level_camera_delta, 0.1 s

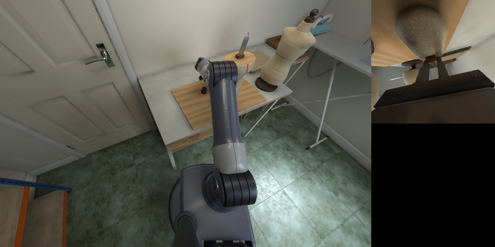R 249 578 769, 69 58 43, -52 0 85, 21. Base. Camera 664, 0 85 53, 100 0 0

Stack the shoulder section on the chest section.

R498489502500501500479
